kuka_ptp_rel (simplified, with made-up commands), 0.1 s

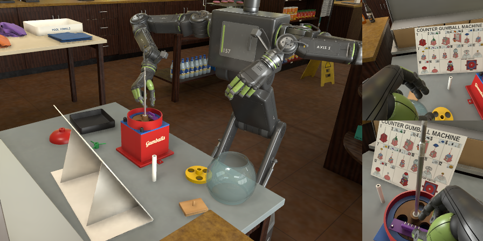R joints 62 80 -88 134 30 -41 99, 400 -214 205, 9 49 -87, 98 -19 0, 7, tips 15 31 124, 15 63 126, 6 43 74, -10 40 66, -21 39 60. L joints 99 75 -95 142 66 -53 87, 378 146 343, -1 -51 -86, -100 1 0, 31, tips 15 -24 124, 23 -69 125, 6 -70 125, -10 -40 66, -21 -39 59. Torso joints 426. Base. Camera 1319 616 722, -73 -53 -43, -60 80 5

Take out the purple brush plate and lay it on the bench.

R: PTP_REL {A1 -0.91, A2 -1.43, A3 -0.23, A4 -0.84, A5 -1.17, A6 -0.36, A7 0.86}
R: GRIP(7.8)
